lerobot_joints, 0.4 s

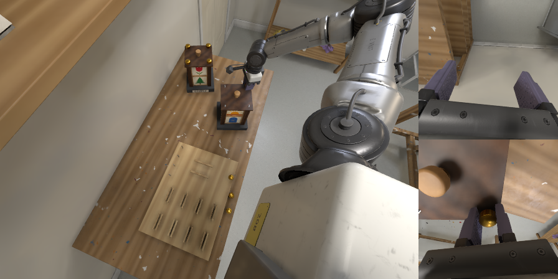R joints 66 99 -105 104 84 -52 148, 269 -609 219, 0 0 -100, 62 -78 0, 25. L joints 74 101 -101 123 78 -66 23, 279 518 287, 0 0 -100, 0 100 0, 94. Torso joints 614. Base. Head -62 68. Camera 186 -50 857, 17 -33 -93, -89 -46 0
{"right_j1.pos": 66.4, "right_j2.pos": 98.5, "right_j3.pos": -104.9, "right_j4.pos": 103.7, "right_j5.pos": 83.6, "right_j6.pos": -52.0, "right_j7.pos": 148.3, "right_grip.pos": 27, "left_j1.pos": 74.4, "left_j2.pos": 101.4, "left_j3.pos": -101.2, "left_j4.pos": 122.5, "left_j5.pos": 77.7, "left_j6.pos": -66.2, "left_j7.pos": 23.4, "left_grip.pos": 100, "t1.pos": 614.0, "forward.pos": 0.0, "left.pos": 0.0, "turn_left.pos": 0.0, "pan.pos": -62.3, "tilt.pos": 68.5}

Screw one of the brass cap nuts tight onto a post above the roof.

{"right_j1.pos": 63.0, "right_j2.pos": 98.4, "right_j3.pos": -102.1, "right_j4.pos": 103.8, "right_j5.pos": 83.9, "right_j6.pos": -51.5, "right_j7.pos": 97.2, "right_grip.pos": 43, "left_j1.pos": 74.4, "left_j2.pos": 101.4, "left_j3.pos": -101.2, "left_j4.pos": 122.5, "left_j5.pos": 77.7, "left_j6.pos": -66.2, "left_j7.pos": 23.4, "left_grip.pos": 100, "t1.pos": 614.0, "forward.pos": -0.1, "left.pos": -0.1, "turn_left.pos": 0.0, "pan.pos": -62.3, "tilt.pos": 68.5}
